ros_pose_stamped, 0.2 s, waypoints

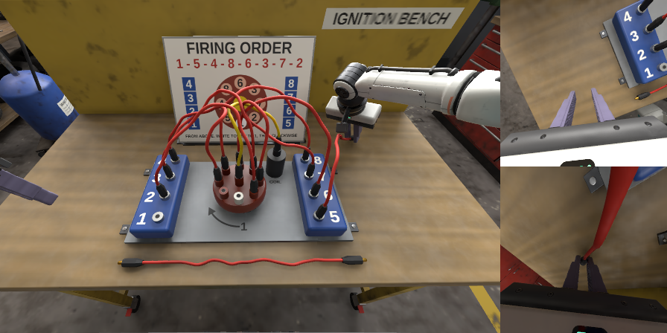R 659 -339 33, 25 -42 -87, 63 75 -18, 16. L 378 446 120, 17 -4 -98, -25 -97 0, 39. Base. Head 0 50. Camera 147 0 491, 64 0 -77, 0 -100 0
right_pose: {position: {x: 0.6585, y: -0.3389, z: 0.0326}, orientation: {x: 0.311, y: 0.916, z: -0.163, w: 0.193}}
right_gripper: {position: 0.0165}
left_pose: {position: {x: 0.3778, y: 0.4456, z: 0.1201}, orientation: {x: 0.988, y: -0.126, z: 0.089, w: 0.010}}
left_gripper: {position: 0.0386}
base: {forward: 0.0000, left: 0.0000, turn_left: 0.000}
head: {pan: 0.000, tilt: 0.874}

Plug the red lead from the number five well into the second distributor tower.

right_pose: {position: {x: 0.6416, y: -0.3330, z: 0.0617}, orientation: {x: 0.347, y: 0.904, z: -0.154, w: 0.195}}
right_gripper: {position: 0.0003}
left_pose: {position: {x: 0.3776, y: 0.4458, z: 0.1204}, orientation: {x: 0.988, y: -0.121, z: 0.090, w: 0.008}}
head: {pan: -0.007, tilt: 0.864}
